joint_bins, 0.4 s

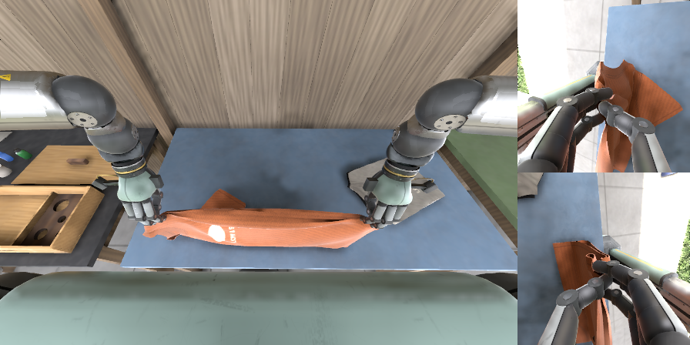R joints 133 61 -132 136 -82 29 -22, 293 -308 1085, -34 0 -94, -94 1 34, 0, tips 0 4 140, 23 -6 140, 0 15 149, -23 -2 142. L joints 130 57 -130 136 -78 30 -19, 300 284 1086, -34 0 -94, 94 0 -34, 0, tips 0 2 141, 23 3 141, 0 -16 148, -23 -5 145. Torso joints 826. Base. Head 0 55. Camera 126 0 1541, 57 0 -82, 0 -100 0

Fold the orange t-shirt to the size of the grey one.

117 121 127 116 134 121 124 0 128 128 128 128 128 128 128 128 128 128 128 128 117 122 126 116 133 121 122 0 128 128 128 128 128 128 128 128 128 128 128 128 128 128 128 128 128 128
